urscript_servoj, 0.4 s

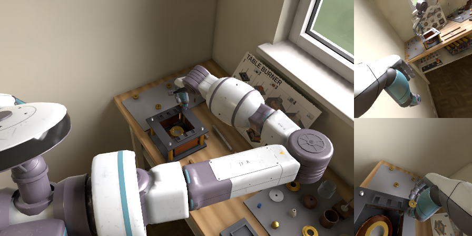R joints 97 90 -76 123 66 -55 37, 609 -454 136, 0 -1 -100, 100 6 0, 26, tips 22 35 153, 34 81 154, 9 82 154. L joints 121 75 -83 137 97 -60 4, 501 178 255, 1 -1 -100, -50 86 -1, 58, tips 21 -19 153, 30 -97 154, 6 -97 155. Torso joints 452. Base. Camera -312 -256 1100, 65 -12 -75, -19 -98 0
servoj([1.6920, 1.5696, -1.3214, 2.1402, 1.1516, -0.9550, 0.6401]) # right
rq_move(200) # right
set_thumb([0.022, 0.035, 0.153]) # right
set_index([0.034, 0.081, 0.154]) # right
set_middle([0.009, 0.082, 0.154]) # right
servoj([2.1176, 1.3016, -1.4447, 2.3900, 1.7004, -1.0459, 0.0659]) # left
rq_move(131) # left
set_thumb([0.021, -0.019, 0.153]) # left
set_index([0.030, -0.097, 0.154]) # left
set_middle([0.006, -0.097, 0.155]) # left
set_torso([0.452])
set_base([0.000, 0.000, 0.0000])

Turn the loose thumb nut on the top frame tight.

servoj([1.6688, 1.5568, -1.2894, 1.9784, 1.6934, -0.8706, -0.2625]) # right
rq_move(196) # right
set_thumb([0.022, 0.034, 0.153]) # right
servoj([2.1180, 1.3010, -1.4447, 2.3897, 1.7002, -1.0469, 0.0661]) # left
set_thumb([0.022, -0.019, 0.153]) # left
set_index([0.030, -0.098, 0.155]) # left
set_middle([0.006, -0.097, 0.154]) # left
set_base([0.000, 0.000, -0.0001])
